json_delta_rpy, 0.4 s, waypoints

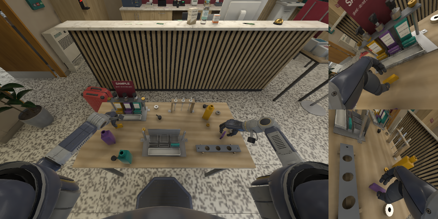R 433 -405 56, 0 0 -100, 66 75 0, 26, tips 15 26 125, 24 67 126, 6 68 126, -10 40 66, -21 39 60. L 503 334 67, 0 0 -100, -98 -21 0, 32, tips 15 -23 124, 23 -70 125, 6 -70 125, -10 -40 66, -21 -39 60. Base. Head 0 52. Camera 108 0 725, 61 0 -79, 0 -100 0

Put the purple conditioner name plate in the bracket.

{"right": {"position": {"x": 1.0, "y": -0.1, "z": -17.6}, "rotation": {"roll": -0.1, "pitch": 0.0, "yaw": 0.5}, "grip": 0.10, "thumb": {"thumb_x": 0.1, "thumb_y": 7.8, "thumb_z": 0.0}, "index": {"index_x": 0.0, "index_y": -11.7, "index_z": 0.0}, "middle": {"middle_x": 0.0, "middle_y": -9.6, "middle_z": 0.0}, "ring": {"ring_x": 0.0, "ring_y": 0.3, "ring_z": -0.8}, "little": {"little_x": 0.2, "little_y": 0.0, "little_z": 0.1}}, "left": {"position": {"x": 0.1, "y": 0.0, "z": -0.1}, "grip": 0.34, "thumb": {"thumb_x": -0.1, "thumb_y": 0.2, "thumb_z": 0.0}, "middle": {"middle_x": 0.0, "middle_y": -0.1, "middle_z": 0.0}, "ring": {"ring_x": -0.1, "ring_y": 0.0, "ring_z": -0.3}, "little": {"little_x": 0.3, "little_y": 0.1, "little_z": 0.0}}, "base": {"forward": 0.0, "left": 0.1, "turn_left": 0.0}}
